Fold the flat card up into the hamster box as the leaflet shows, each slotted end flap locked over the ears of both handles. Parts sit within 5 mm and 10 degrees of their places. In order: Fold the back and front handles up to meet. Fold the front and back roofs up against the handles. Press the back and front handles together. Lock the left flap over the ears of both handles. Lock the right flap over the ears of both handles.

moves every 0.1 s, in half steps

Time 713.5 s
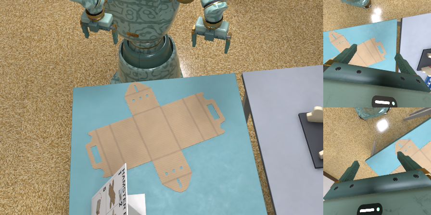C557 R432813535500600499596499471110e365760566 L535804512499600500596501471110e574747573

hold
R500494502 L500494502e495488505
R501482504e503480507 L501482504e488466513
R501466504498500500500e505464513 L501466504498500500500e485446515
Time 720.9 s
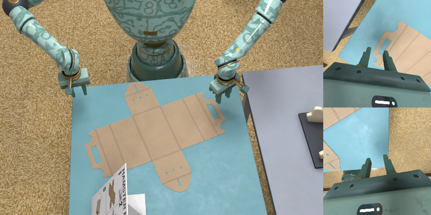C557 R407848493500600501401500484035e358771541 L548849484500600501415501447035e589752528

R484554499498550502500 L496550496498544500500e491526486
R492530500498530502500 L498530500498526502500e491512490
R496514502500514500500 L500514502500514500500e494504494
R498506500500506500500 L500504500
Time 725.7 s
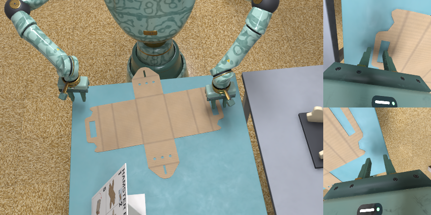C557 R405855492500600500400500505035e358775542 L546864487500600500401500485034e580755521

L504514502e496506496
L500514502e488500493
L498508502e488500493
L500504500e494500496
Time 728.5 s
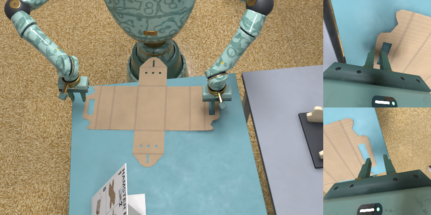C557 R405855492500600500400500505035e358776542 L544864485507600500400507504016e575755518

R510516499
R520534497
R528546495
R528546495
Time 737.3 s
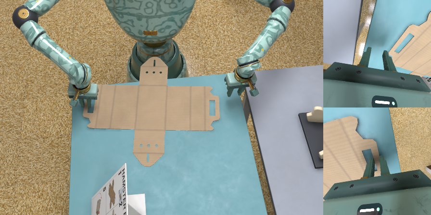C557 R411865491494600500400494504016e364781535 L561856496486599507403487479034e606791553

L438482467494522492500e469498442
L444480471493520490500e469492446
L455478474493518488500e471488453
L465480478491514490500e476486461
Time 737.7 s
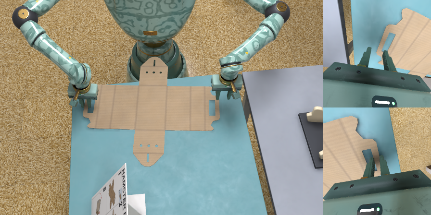C557 R411865491494600500400494504016e364781535 L548852489495600503400495497034e599789541

L473484481494512492500e480488469
L479486485496510494500e485490477
L487488491496506496500e489492485
L494494496
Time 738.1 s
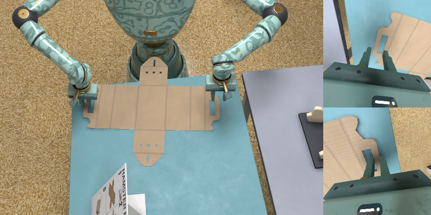C557 R411865491494600500400494504016e364781535 L544849486500600500400500503034e596787536

hold
L500500500500500500500
hold
L500498502
L500504502
L500518502
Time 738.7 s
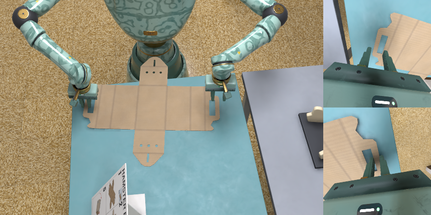C557 R411865491494600500400494504016e364781535 L544850486500600500400500503034e596787536

L500534500
L500542500500502500500
L500546502
L500546500
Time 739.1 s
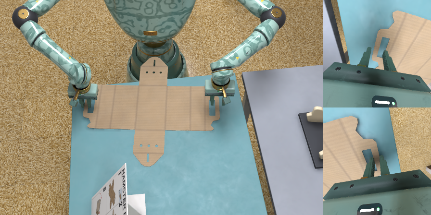C557 R411865491494600500400494504016e364781535 L544858486500600500400500504034e595791536

L500544500
L500534502
L500520502
L500510502
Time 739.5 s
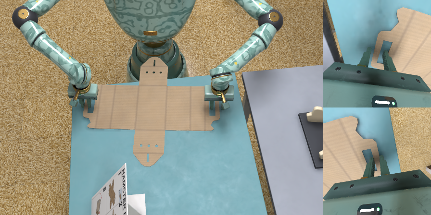C557 R411865491494600500400494504016e364781535 L544866486500600500400500504034e593795537

L500504500
L500502500
hold
L500502500500500498476
hold
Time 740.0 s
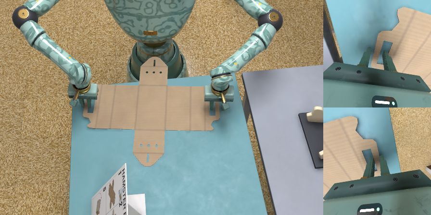C557 R411865491494600500400494504016e364781535 L544866486500600500400500504025e593795536

hold
hold
hold
L500496502500500496500
L500488502499500490500
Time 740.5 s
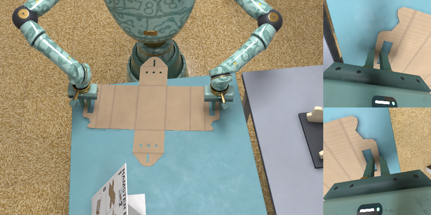C557 R411865491494600500400494504016e364781535 L544866486501600500400501504016e593795536

L498486500499500490500
L498492500
hold
L500498500500500500500
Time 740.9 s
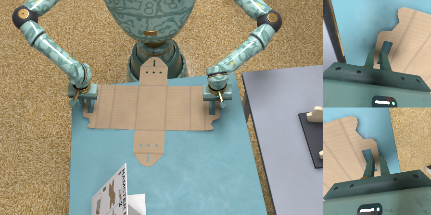C557 R411865491494600500400494504016e364781535 L544865486506600500400506504016e592794535

hold
hold
hold
R500504502500500498510 L500506502500500502510
R500510502500500496508 L500510502500500504508
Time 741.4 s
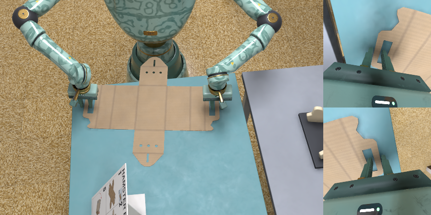C557 R411865491495600500400495504026e364781535 L544865486505600500400505504025e592794535

R498508500500500496500 L500506500500500504500
R498502500500500498485 L500502500500500502485
hold
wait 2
R500498500 L500498502
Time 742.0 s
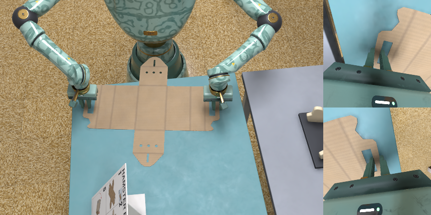C557 R411866491496600500400496504015e364782536 L544866486504600500400504504016e592795535

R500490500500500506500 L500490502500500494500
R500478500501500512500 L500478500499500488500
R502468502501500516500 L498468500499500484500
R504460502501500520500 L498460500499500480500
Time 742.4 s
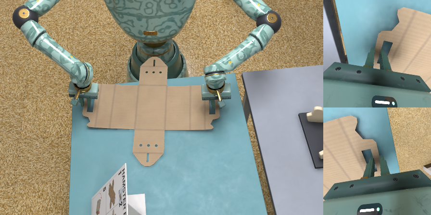C557 R411862491488599500401488504015e366779534 L544862486512599500401512504016e591793533

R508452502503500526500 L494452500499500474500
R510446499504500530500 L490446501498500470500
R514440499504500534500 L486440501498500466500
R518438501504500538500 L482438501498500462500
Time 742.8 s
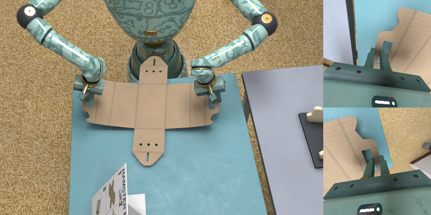C557 R413851491466594501406466504015e375770526 L542851486534594499406534503016e584786525

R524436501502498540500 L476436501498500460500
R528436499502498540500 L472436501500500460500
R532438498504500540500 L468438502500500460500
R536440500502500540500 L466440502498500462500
